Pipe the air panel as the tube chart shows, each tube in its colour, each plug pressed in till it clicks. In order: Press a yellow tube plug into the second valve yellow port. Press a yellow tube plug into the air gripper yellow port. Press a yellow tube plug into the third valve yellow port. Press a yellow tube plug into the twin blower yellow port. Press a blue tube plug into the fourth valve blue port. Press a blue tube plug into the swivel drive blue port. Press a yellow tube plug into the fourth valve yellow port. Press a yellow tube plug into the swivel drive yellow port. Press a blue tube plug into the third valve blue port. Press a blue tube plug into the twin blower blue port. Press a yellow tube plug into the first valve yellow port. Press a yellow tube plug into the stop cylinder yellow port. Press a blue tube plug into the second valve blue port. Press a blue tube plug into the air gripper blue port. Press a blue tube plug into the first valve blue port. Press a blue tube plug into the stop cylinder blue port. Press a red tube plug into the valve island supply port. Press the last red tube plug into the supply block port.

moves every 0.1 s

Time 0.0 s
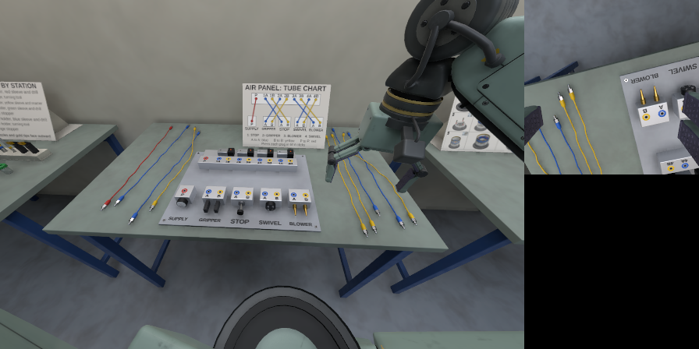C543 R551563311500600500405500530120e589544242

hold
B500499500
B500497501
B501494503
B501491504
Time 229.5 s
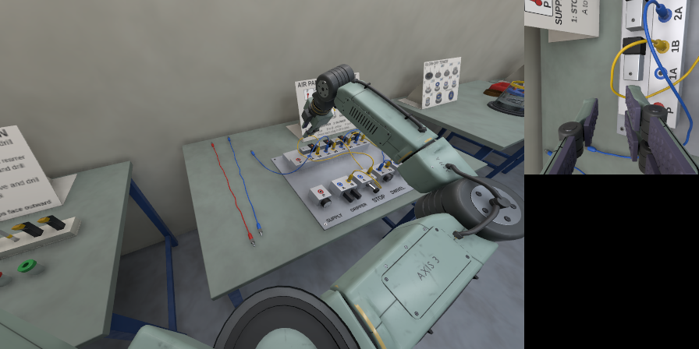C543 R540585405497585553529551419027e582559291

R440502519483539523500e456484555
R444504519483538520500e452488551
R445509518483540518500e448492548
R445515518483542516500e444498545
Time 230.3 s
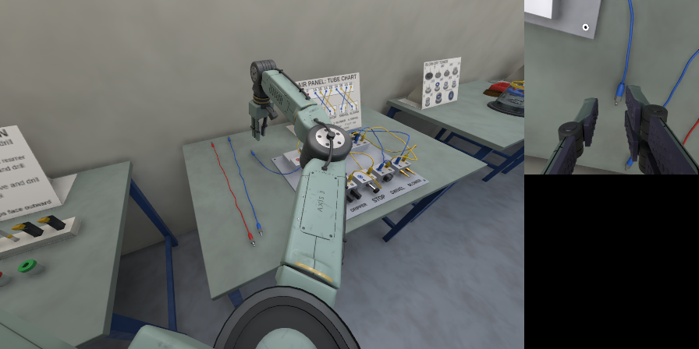C543 R496601419493599510418500443027e535557330

R478534508493520503500
R488528505496511501500
R496520502
R499514501500501500500
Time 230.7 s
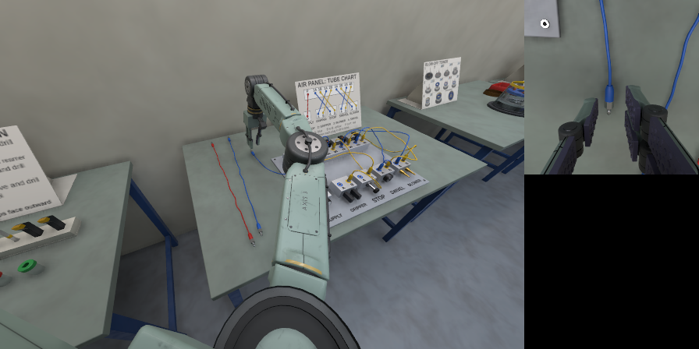C543 R491612421493600505410496456027e525564334

R501506500
R500502500
hold
hold
R499512502500501501500
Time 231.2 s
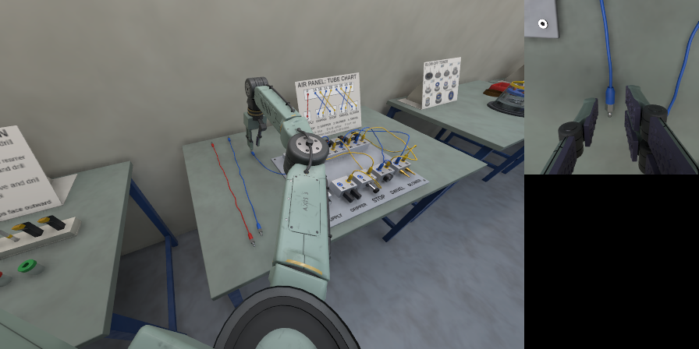C543 R491613421493600505410496456027e526565334

R498525504499502501500e497510502
R498532504
R499530502500501500500
R500521501
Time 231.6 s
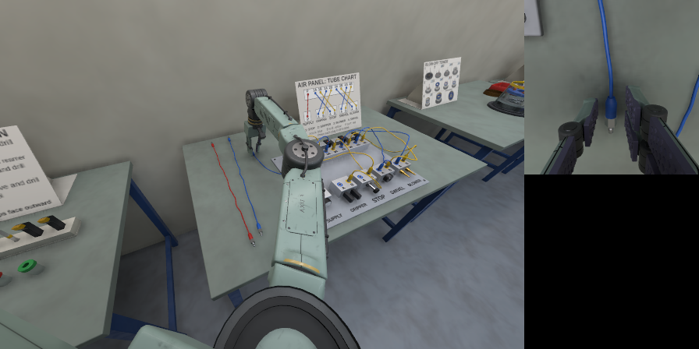C543 R490625422492600504409495458027e525571335

R500511501
R499504500
hold
hold
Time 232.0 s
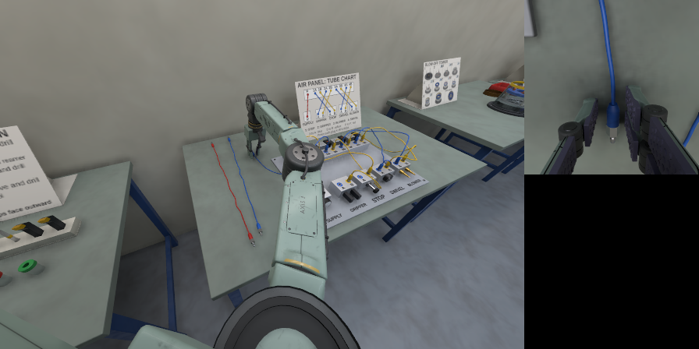C543 R490627423492600505409495458027e525572335

R500503499499500500473
hold
hold
R498502499500500501500
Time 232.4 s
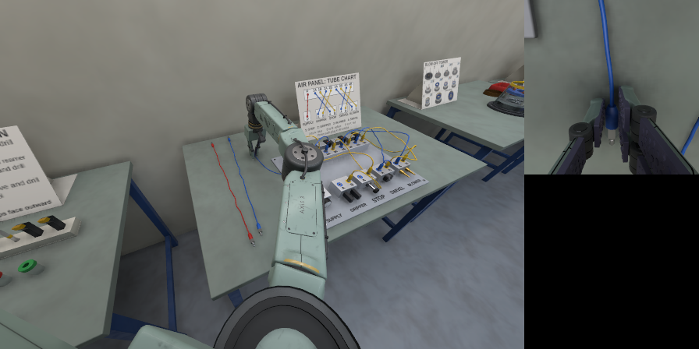C543 R490627422493600504409495458012e525572335

hold
hold
hold
hold
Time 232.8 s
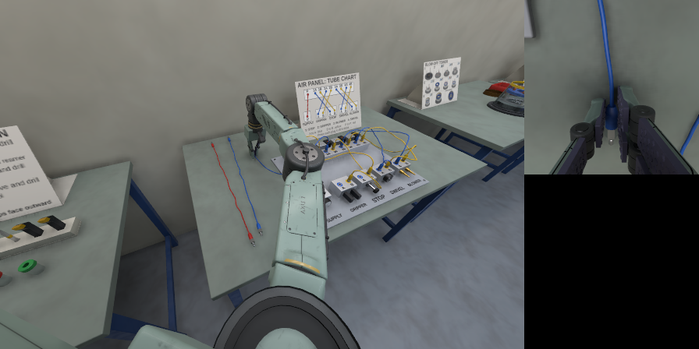C543 R490627422492600505409495458011e526572335

hold
hold
R500496500
R500490500501500500500
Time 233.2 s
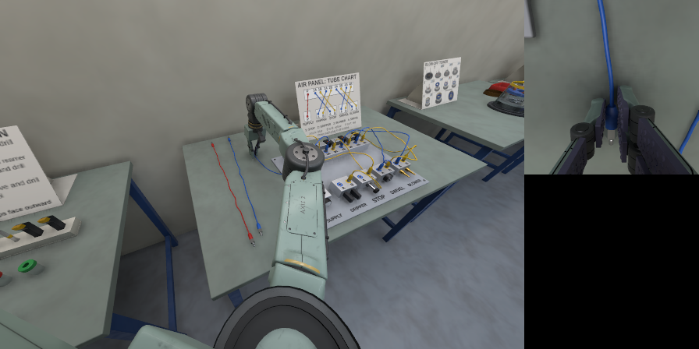C543 R490626422492600505409495458011e526572335

R501478499503497500500
R501467496504493499500e513482495
R502456493507487498500e522475491
R503447490511481497500e530471486
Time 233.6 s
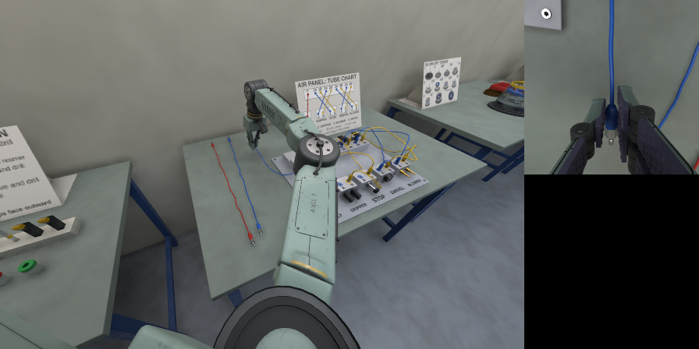C543 R491611420493599513416501446011e532565332

R504442487514477495500e534470482
R504438484516473493500e534469478
R504437483517472491500e530470477
R504438484517472490500e525471477
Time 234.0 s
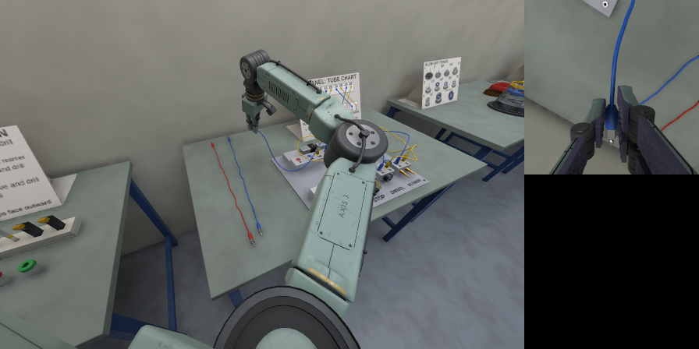C543 R492584413495594535444526421011e546552323

R504437484517473488500
R505438483517473486500e519483481
R509445482516474484500e521492482
R516459481516476482500e526502482
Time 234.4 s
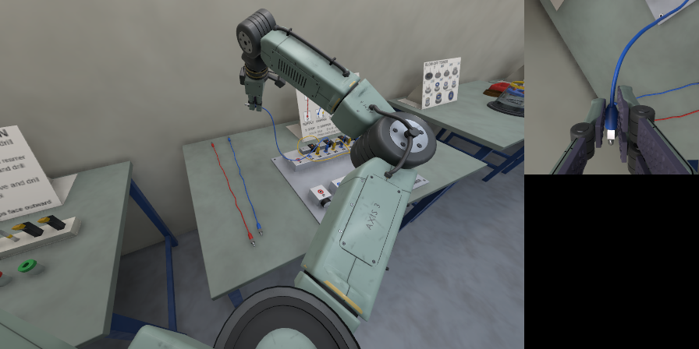C543 R496560406497583556486555417011e556544314

R527475479517477481500e536509474
R537490475517477479500e546514462
R545506473516479478500e551520453
R549517472515481478500e551529446
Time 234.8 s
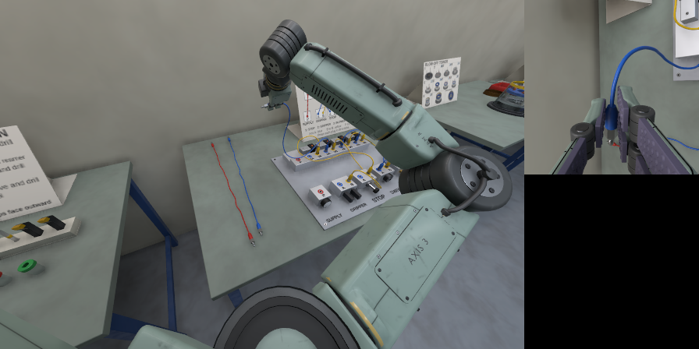C543 R512557395499567575532571437011e574550299

R550521472514482478500e545530441
R549521473514484477500
R549521473514486476500
R551521471514487474500
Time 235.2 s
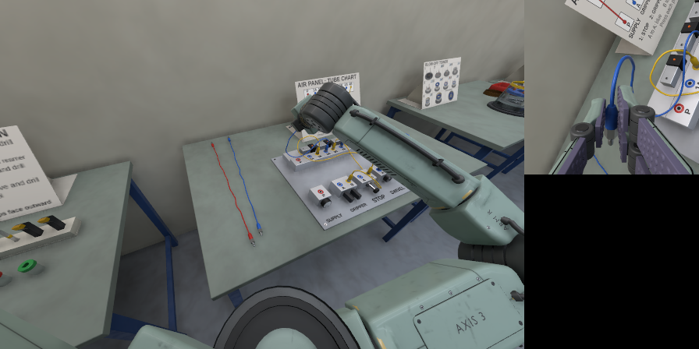C543 R534566382501549587569563464011e591564272

R553522470515487472500e517537421
R552521470515489472500e508529416
R551521470514491471500
R550522470514492471500
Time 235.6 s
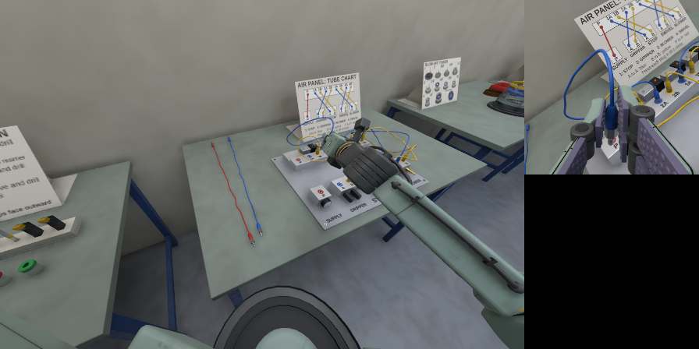C543 R556575370503527596594533488011e595579237

R547525473513494473500
R542529475512496475500
R531534482508498481500
R520539489505499488500
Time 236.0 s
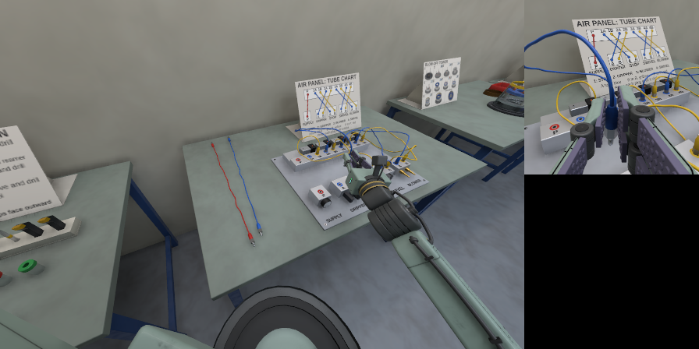C543 R572589360504511599600502496011e587594213

R510541495502500494500
R504539499501500498500
R500531501
R500523502
